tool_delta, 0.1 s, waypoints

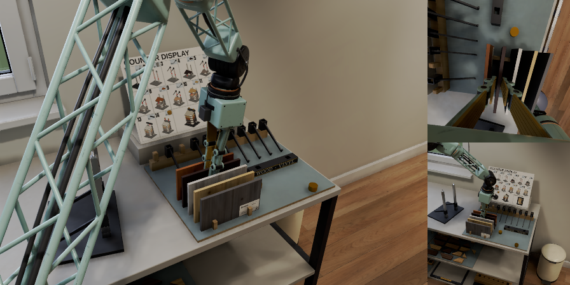R 10 688 966, -11 99 -7, 50 0 -86, 18. Base. Camera 809, 1 53 85, 100 -2 0

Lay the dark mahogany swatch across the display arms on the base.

R500500501500502500500 B500499500
